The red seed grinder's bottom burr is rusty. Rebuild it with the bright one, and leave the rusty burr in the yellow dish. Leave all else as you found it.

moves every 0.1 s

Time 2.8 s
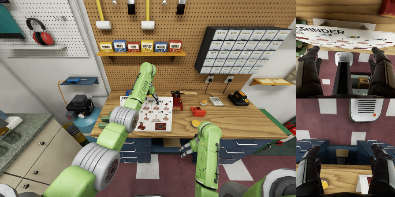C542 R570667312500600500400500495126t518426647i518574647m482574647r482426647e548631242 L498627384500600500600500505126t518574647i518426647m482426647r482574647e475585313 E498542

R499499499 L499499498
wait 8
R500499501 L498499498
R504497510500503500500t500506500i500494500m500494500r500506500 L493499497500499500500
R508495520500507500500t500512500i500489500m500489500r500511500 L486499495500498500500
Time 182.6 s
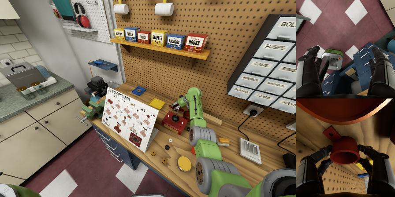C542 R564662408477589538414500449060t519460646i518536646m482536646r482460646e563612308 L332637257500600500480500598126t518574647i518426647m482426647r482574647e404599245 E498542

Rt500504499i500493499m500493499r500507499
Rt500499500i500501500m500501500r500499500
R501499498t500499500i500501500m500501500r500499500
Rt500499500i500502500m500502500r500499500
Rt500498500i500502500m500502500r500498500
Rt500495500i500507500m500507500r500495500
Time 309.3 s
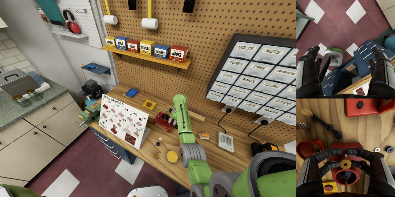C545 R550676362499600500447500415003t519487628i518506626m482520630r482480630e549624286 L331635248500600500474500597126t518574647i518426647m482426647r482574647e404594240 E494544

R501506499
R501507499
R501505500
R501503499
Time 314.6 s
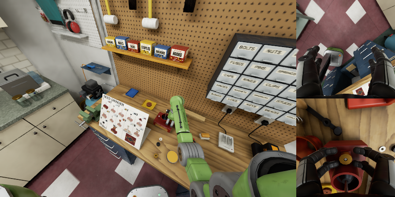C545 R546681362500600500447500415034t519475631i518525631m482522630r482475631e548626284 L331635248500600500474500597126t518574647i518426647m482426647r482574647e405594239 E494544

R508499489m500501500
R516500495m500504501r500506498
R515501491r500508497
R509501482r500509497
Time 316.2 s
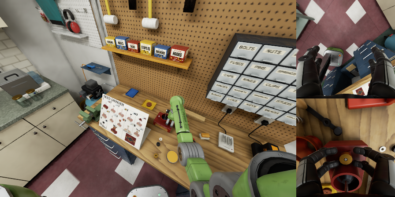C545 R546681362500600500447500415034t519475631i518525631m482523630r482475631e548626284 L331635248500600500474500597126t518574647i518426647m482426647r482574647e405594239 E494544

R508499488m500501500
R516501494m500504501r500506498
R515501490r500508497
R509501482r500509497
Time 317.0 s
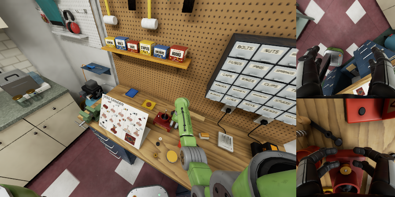C544 R555681363500600500447500415034t519475631i518525631m482524631r482479629e551626287 L331634248500600500474500597126t518574647i518426647m482426647r482574647e404594241 E494544

R510500515r500498501
R502500504r500495502
hold
Rm500496499r500497501
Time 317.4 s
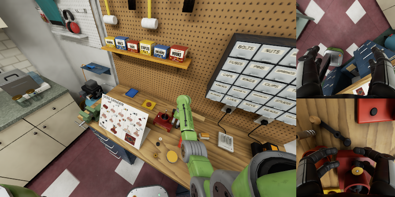C545 R558681366500600500448500415034t519475631i518525631m482528631r482476630e552625290 L331634248500600500474500597126t518574647i518426647m482426647r482574647e404594240 E494544

R496499499
R488500495m500495499
R481500493m500496499
R479499498m500498499
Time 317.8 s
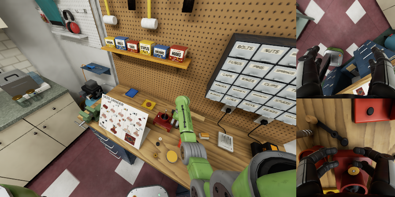C545 R555682364501600500448500414034t519475631i518525631m482524630r482475630e550626288 L330634248500600500474500597126t518574647i518426647m482426647r482574647e403594241 E494544

R481499508
R487499518
R490500514m500492498
R483500489m500489497
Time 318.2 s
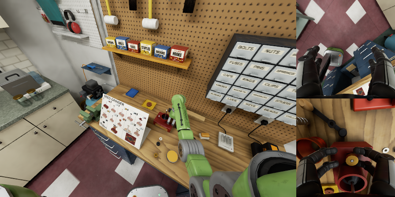C545 R550681369500600500448500415034t519475631i518525631m482529632r482475630e550624292 L331635248500600500474500597126t518574647i518426647m482426647r482574647e405594241 E494544

R482501467m500490497
R495499474
R510498490m500502501r500501500
R516500494m500504502r500506499
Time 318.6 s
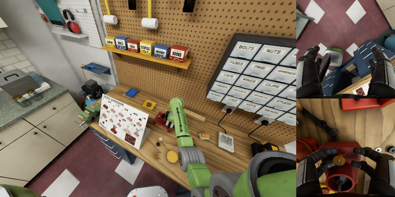C545 R547681360500600501448501415034t519475631i518525631m482521629r482468632e548627283 L331634247500600500474500597126t518574647i518426647m482426647r482574647e404594240 E494544

R513501489r500509498
R508501481m500503501r500510497
R508501484r500512496
R518501512m500501500r500514496
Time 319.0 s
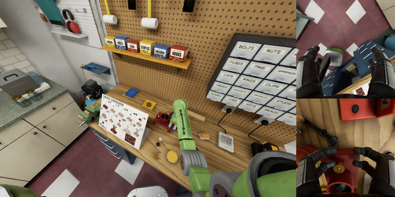C545 R551681356500600500447500415034t519475631i518525631m482525631r482470632e549628279 L331634247500600500474500597126t518574647i518426647m482426647r482574647e404594240 E494544

R523500534r500513496
R508499525r500503499
R490501504r500496501
R483500500m500496499
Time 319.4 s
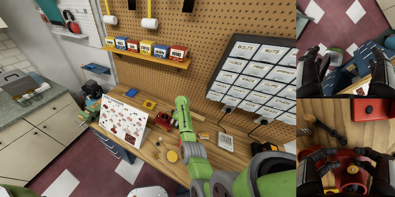C545 R554681364500600499448499415034t519475631i518525631m482530631r482479629e550625288 L331634248500600500474500597126t518574647i518426647m482426647r482574647e404594241 E494544

R485500506m500494499
R491500515m500493499r500498501
R492499512m500492498
R484500487m500489497
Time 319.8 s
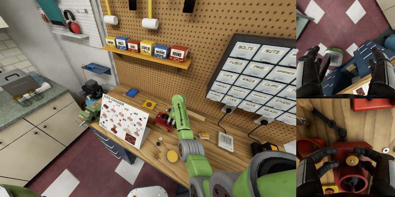C545 R550681368500600500448500415034t519475631i518525631m482530632r482476630e550624292 L331635248500600500474500597126t518574647i518426647m482426647r482574647e405594241 E494544

R481501467m500489497
R495500474
R511498491m500501501
R517501494m500504501
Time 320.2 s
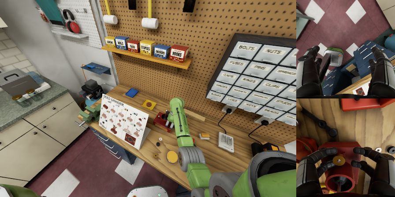C545 R547681360500600501448501415034t519475631i518525631m482521630r482468633e548626283 L331635247500600500474500597126t518574647i518426647m482426647r482574647e405594240 E494544

R513501489r500508497
R508501480r500509497
R508501484r500511496
R518501512m500501500r500513496
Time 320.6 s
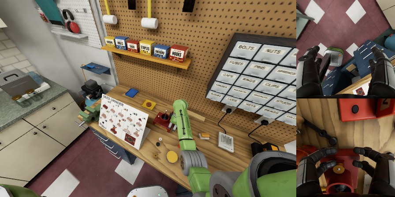C545 R551682356500600500447500415034t519475631i518525631m482524630r482470632e549628278 L331634247500600500474500597126t518574647i518426647m482426647r482574647e404594240 E494544

R522500534r500512496
R508499525r500503499
R491500505r500497502
R483499500r500495502
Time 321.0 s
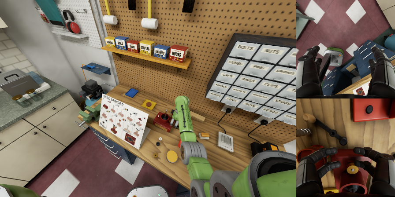C545 R555682364500600499448499415034t519475631i518525631m482530631r482479629e551625288 L331634248500600500474500597126t518574647i518426647m482426647r482574647e404594241 E494544

R485500506m500494500
R491500515m500493499
R492500512m500491499
R484500487m500489498e494508486
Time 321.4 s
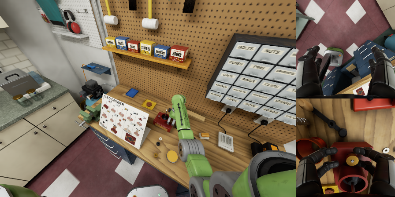C545 R550681369500600500448500415034t519475631i518525631m482531632r482476630e550624292 L331635248500600500474500597126t518574647i518426647m482426647r482574647e405594241 E494544

R481501467m500489497e492515468
R495500474
R511498491m500501500
R517501494m500504501
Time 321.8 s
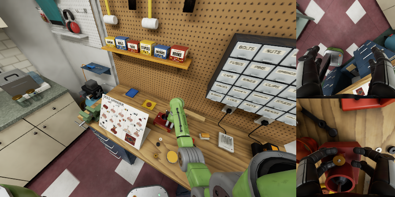C545 R547682360500600501448501415034t519475631i518525631m482521630r482469632e548627283 L331635247500600500474500597126t518574647i518426647m482426647r482574647e405594240 E494544

R514501489r500508498
R509501482r500509498
R507501484r500511497
R511501500m500501500
